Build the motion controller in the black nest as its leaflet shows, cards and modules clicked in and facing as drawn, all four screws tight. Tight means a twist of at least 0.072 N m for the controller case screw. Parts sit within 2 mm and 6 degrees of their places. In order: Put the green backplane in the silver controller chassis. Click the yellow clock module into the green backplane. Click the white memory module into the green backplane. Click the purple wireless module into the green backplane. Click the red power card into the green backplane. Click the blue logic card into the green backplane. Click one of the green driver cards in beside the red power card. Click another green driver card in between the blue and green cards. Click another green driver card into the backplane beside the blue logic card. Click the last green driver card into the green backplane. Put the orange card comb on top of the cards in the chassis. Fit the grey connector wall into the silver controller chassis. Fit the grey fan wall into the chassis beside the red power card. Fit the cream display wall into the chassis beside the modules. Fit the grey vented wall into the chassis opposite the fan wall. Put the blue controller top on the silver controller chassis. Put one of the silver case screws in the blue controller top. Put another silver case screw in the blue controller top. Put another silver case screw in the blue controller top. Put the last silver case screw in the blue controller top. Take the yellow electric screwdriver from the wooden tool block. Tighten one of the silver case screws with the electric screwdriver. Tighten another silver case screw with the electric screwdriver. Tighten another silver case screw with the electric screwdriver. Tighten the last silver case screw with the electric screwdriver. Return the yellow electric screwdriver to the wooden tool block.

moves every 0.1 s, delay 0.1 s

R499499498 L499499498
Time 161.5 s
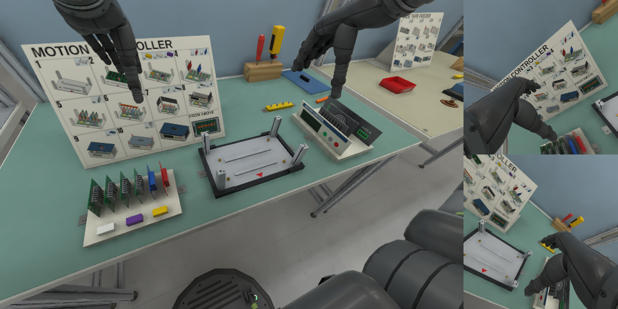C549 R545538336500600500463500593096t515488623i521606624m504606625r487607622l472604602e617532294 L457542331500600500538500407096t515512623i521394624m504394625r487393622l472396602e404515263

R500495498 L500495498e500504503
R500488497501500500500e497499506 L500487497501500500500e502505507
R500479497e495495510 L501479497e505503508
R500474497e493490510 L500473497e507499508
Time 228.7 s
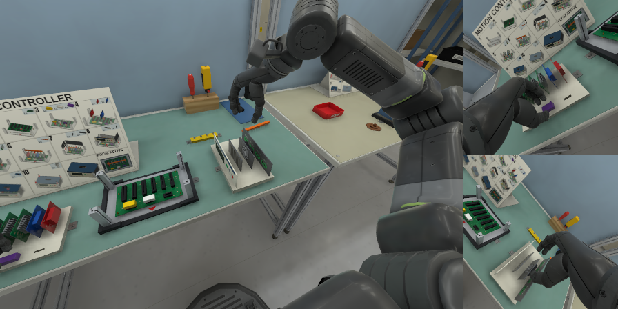C544 R511559349500600500433499574046t515516624i524577625m506578625r490540566l479540560e598543320 L366617279496599510538510408021t515471625i524435625m507435625r490460566l479461560e373554177

L499510502t500495500i500505500m499506500
L500503500t500495500
Lt500499500i500505500m500506499
Lm500506499
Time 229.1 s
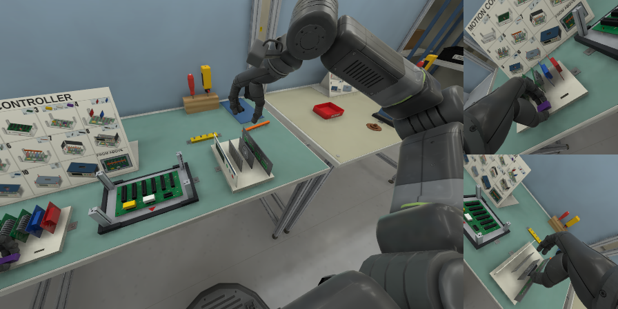C545 R511559349500600500433500574046t515516624i524577625m506578625r490540566l479540560e599543319 L366620280497600509538509408015t515469625i524439626m506439626r490460566l479461560e373554177

Lt500494498m500503498
Lt501486496i499505498m500505497r500500498l500500498
Lt502477493i498508497m499508496r500500497l501500497
Lt503474491i498509496m499510496r500500497
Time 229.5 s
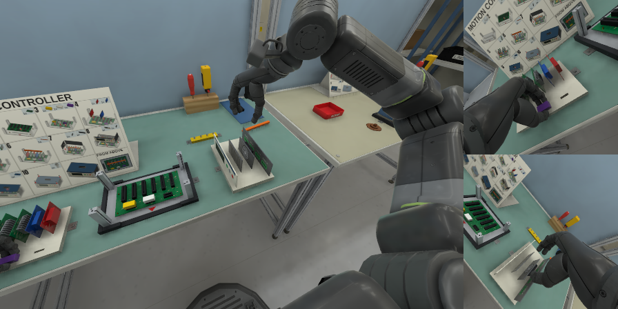C545 R511559349500600500433500574046t515516624i524577625m506578625r490540566l479540560e599543319 L366620280497600509538509408013t515469625i524441625m507441625r490460565l478461559e373554177

L500496500r500500497l501499497
L500491500t503474490r500500497
L500487500t502476491i499510497r500500497l500500498
L500486500r500500497l500500498
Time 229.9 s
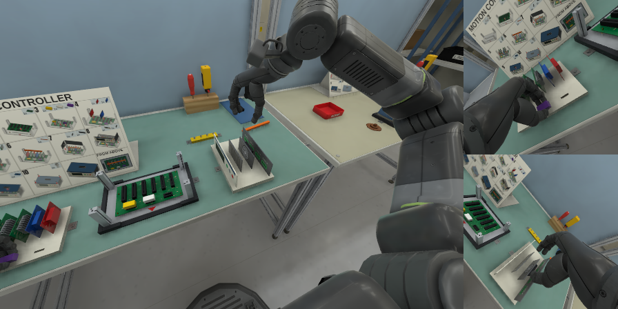C545 R511559349500600500433500574046t515516624i524577625m506578625r490540566l479540560e599543319 L366618279497600508538509408010t515466624i523440625m506441625r490460561l479460555e374553176

L500489500
Lt502478492i498511496m500511495r500499497l500499498
hold
hold
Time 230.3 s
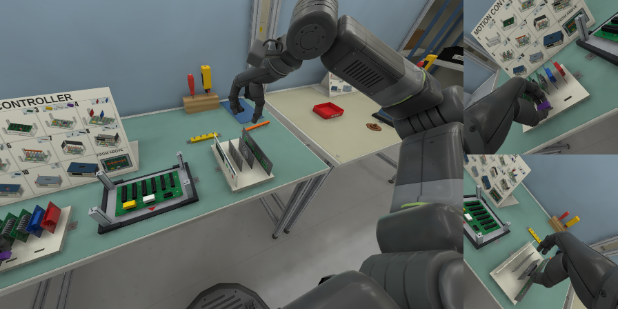C545 R511559349500600500433500574046t515516624i524577625m506578625r490540566l479540560e599543319 L366615279497600509538509408010t515466624i524441625m507441625r490459558l478459553e374553176

Lr500499499l500499498
hold
L501500502
Lm498511495r499499499
hold
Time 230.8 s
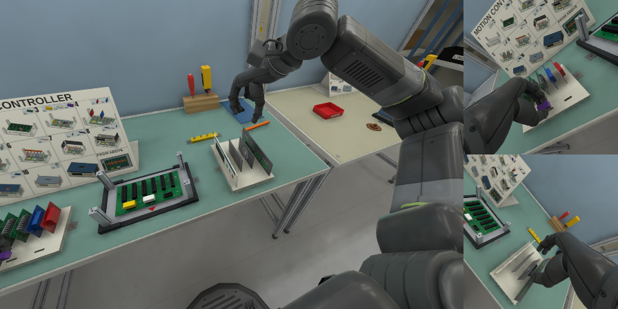C545 R511559349500600500433500574046t515516624i524577625m506578625r490540566l479540560e599543319 L366615280497600509538509408010t515466624i524441625m507441625r490458557l478458551e374553176

L501499500
hold
hold
hold
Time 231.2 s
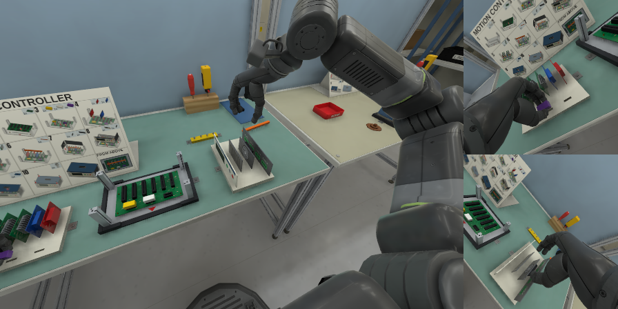C545 R511559349500600500433500574046t515516624i524577625m506578625r490540566l479540560e599543319 L366615280497600509538509408010t515466624i524441625m506441625r490457556l478458551e374553176

L501491501
L505482503
L517476510
L531475517499501500500
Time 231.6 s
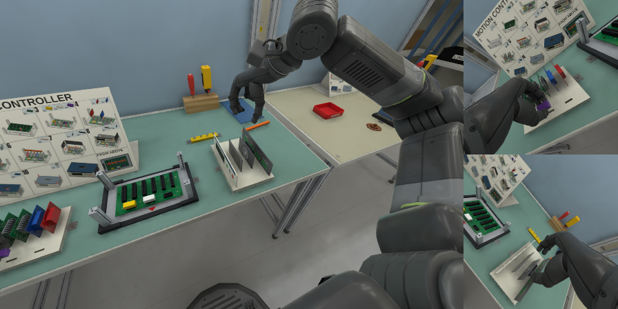C545 R511559349500600500433500574046t515516624i524577625m506578625r490540566l479540560e599543319 L368611281497600509539509408010t515466624i524441625m506441625r490457556l478458551e374553177

L543477524498501500500
L550481528498500499500
L553483530498500499500
L553484530498500499500e487503558
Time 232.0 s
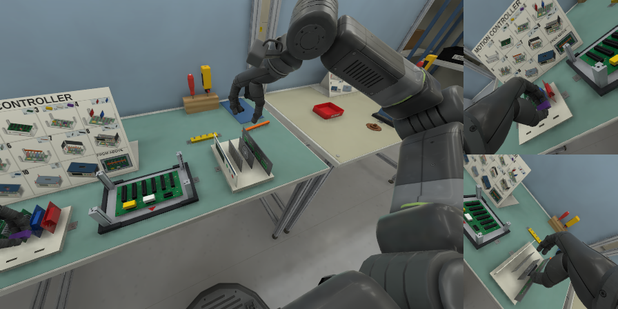C545 R511559349500600500433500574046t515516624i524577625m506578625r490540566l479540560e599543319 L385602291498600507538507408010t515466624i524441625m506441625r490458556l478458551e368556193

L554483530498500499500
L554483529
L554484529498501499500
L553484529498501499500
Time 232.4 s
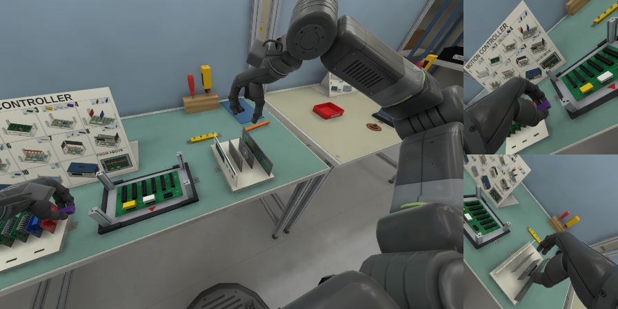C545 R511559349500600500433500574046t515516624i524577625m506578625r490540566l479540560e599543319 L408596303499600504538504408010t515466624i524441625m506441625r490457556l478458551e366556221

L553483529498501499500e517490571
L554483529e523488569
L553484528498500500500e528488565
L553488528498500499500e533489560
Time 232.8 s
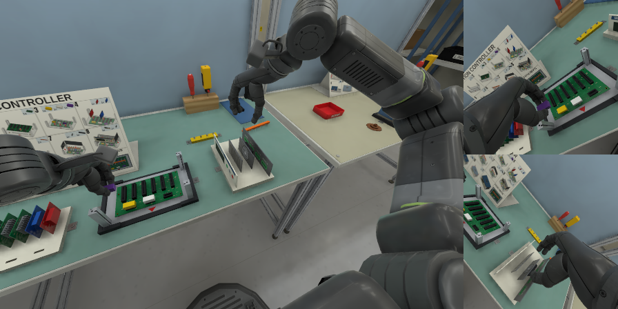C545 R511559349500600500433500574046t515516624i524577625m506578625r490540566l479540560e599543319 L430589315500600502537502407010t515466624i524441625m506441625r490457556l478458551e376552250

L549499526e533494550
L543514522499501499500
L529530514
L515541507
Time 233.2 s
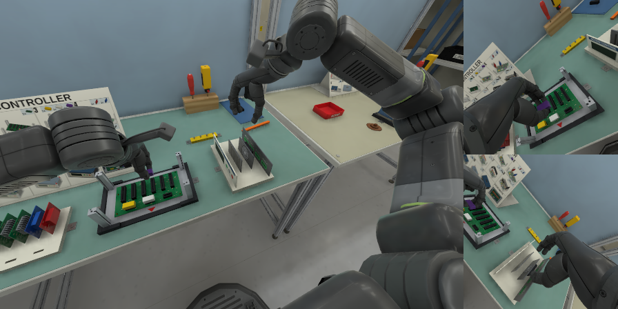C545 R511559349500600500433500574046t515516624i524577625m506578625r490540566l479540560e598543319 L449591325501600499537499407010t515466624i524441625m506441625r490457556l478458551e388553267

L505546501
L501543499e502522500
L500534498
L500523499
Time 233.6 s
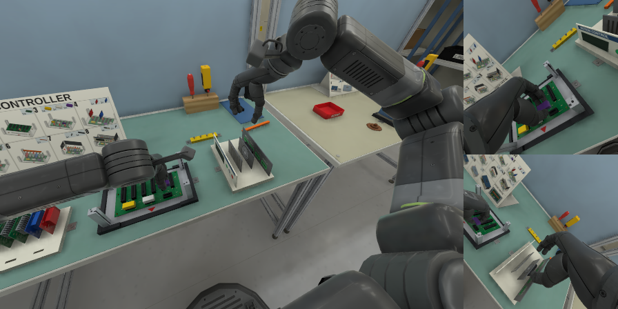C545 R511559349500600500433500574046t515516624i524577625m506578625r490540566l479540560e599543319 L451609326501600499536499407010t515466624i524441625m506441625r490457556l478458551e389562267

L499511499
L499503499i498512495
hold
hold
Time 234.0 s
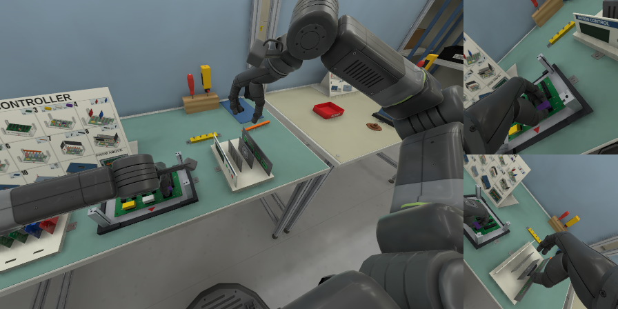C545 R511559349500600500433500574046t515516624i524577625m506578625r490540566l479540560e598543319 L451614326501600499536499407010t515466624i524441625m506441625r490457556l478458551e389564267

hold
hold
L499498497
hold
hold
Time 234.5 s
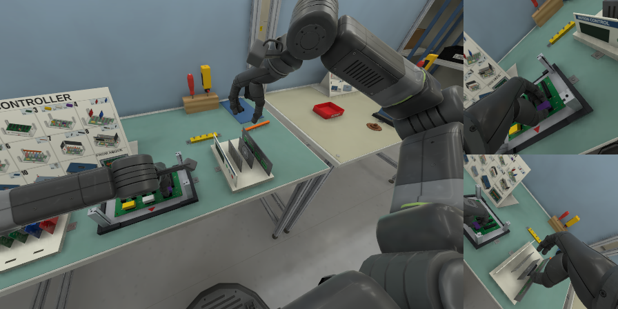C545 R511559349500600500433500574046t515516624i524577625m506578625r490540566l479540560e598543319 L451614326501600499536499407010t515466624i524441625m506441625r490457556l478458551e388564267

L499499499
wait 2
L499501498499498501500
L499504497499497501500
L500505498499498501500
